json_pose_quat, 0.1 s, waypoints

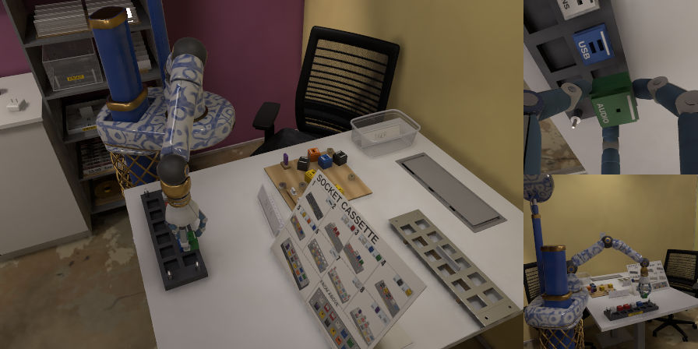R 228 -530 108, 0 2 -100, 97 -25 0, 42, tips 0 -29 147, 26 15 146, -25 14 146. Base. Camera 578 -1228 962, -15 75 -64, 98 18 -2
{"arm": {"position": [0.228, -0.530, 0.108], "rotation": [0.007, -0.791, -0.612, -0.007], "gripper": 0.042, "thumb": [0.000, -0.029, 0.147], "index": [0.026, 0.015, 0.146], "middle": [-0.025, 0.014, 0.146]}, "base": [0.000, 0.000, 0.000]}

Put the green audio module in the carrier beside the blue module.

{"arm": {"position": [0.223, -0.540, 0.069], "rotation": [0.004, -0.780, -0.626, -0.005], "gripper": 0.028, "thumb": [0.000, -0.016, 0.142], "index": [0.013, 0.005, 0.140], "middle": [-0.011, 0.006, 0.140]}}
